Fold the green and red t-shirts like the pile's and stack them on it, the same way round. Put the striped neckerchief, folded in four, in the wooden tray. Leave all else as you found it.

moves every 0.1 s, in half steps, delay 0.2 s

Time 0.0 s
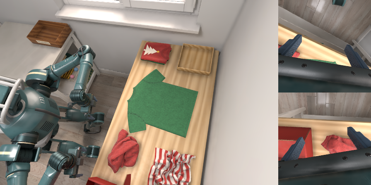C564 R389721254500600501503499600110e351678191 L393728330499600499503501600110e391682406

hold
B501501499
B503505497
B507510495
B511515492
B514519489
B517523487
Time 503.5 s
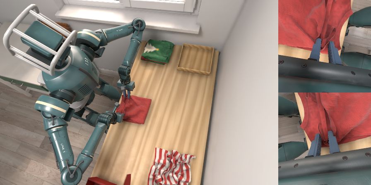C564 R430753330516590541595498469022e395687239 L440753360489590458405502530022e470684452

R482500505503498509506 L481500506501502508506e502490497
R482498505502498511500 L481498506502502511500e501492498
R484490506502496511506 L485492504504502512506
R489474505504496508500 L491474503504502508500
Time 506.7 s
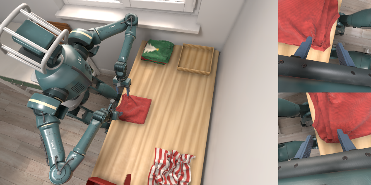C564 R425744332514590542595500469062e385681242 L435744362487590459405500531062e460677456

R502506497508502491500 L502508501515498489500
R501510498511502491500 L500512500519498487500
R501516498512502489497 L501518498522498486497
R501518498512502489500 L503522500521498488500
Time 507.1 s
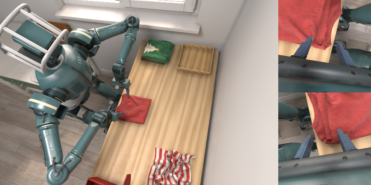C564 R425745331519587546595496468062e382682241 L435746362493594467405504530062e462676451

R500520500511500491500 L502522501517498490500
R500522500506500495500 L499524502510500492500
R498524499 L499526502
R500522500 L500522500
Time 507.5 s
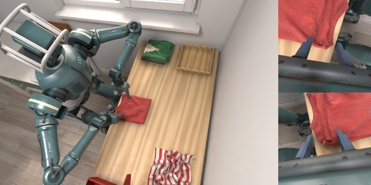C564 R425749331525581553594492467059e375685239 L435750362502598480405508530059e466676439

R500516500 L500514500
R500508500 L500508500
hold
L500500500
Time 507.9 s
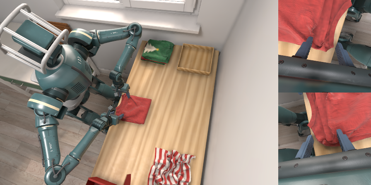C564 R425753331526580553594492467059e375688240 L435754362503598481405509530059e466679437

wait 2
L500500500500500500503
R502506501500500497500 L502506501498500499500
R504512501 L504514501500500497500
R506516502498502496500 L504516501498500496500
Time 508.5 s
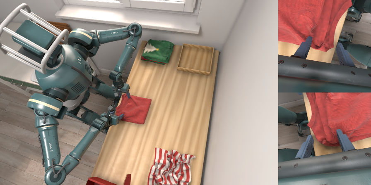C564 R425753331526581553594492467059e375688240 L435754362503598481405509530062e466679437

R506516502498502496500 L503516500498498496500
R503512502 L502512501500498497500
R502508501 L502508501
R502506501 L502506501
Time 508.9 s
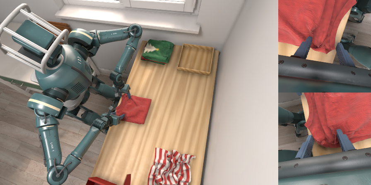C564 R426757331528580552593489466059e375690240 L436758362506598480405512529062e466681438

L502506501
R500504500
L502504501
R500506500 L502504501
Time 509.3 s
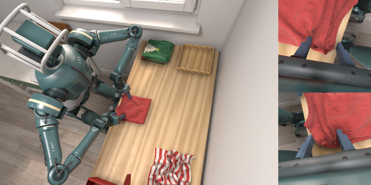C564 R426757331529580552593488466059e376691241 L436759362506598480405512529062e466682437

R500506500500500500496 L502506501500500500495
R503506500 L503506502
R506506499500500503490 L504506501502500501494
R507506497 L506506499
R504506498500500503496 L504506501500500503493
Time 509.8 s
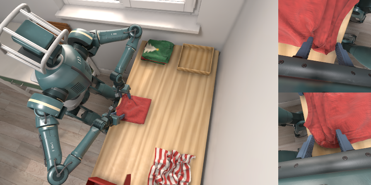C564 R427757331529580552593488466056e375691241 L436759362507598479405513529058e466682438

R504508498 L506506499
R504508498499500502494 L503506500500500503495
R504506498 L504506501
R504508498500500503495 L504508501502500501495
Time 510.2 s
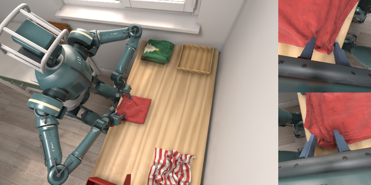C564 R428757331529580553593488466045e376691241 L438759362507598479405513529045e466682438

R504508498 L506506499
R504508498499500504495 L503506500500500503494
R505508496 L506506499
R504508498499500502494 L504508501502500504495
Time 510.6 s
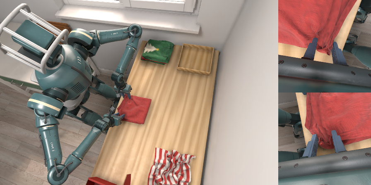C564 R429757331530579553593488466035e376691241 L439759361507598479405513530036e466682438

R505508496 L506506499
R504508498499500504495 L504506498502500501494
R505508496 L506508499
R504508498499500502494 L506508499500500503493
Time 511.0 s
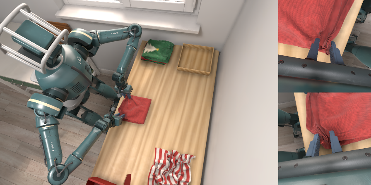C564 R430757330530579553593487466025e376690241 L440758361506598480405512530026e466681438

R505508496 L506506499
R505510496499500502492 L506506499502498501492
R506508495498500503492 L508506499500498500492
R508508496499500504495 L509508497
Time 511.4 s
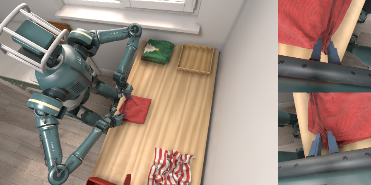C564 R431757330530580553593487466016e377690241 L441758361506598479405512530016e466681438

R508508496499502502495 L508506496
R503508495499502502500
hold
L503506500
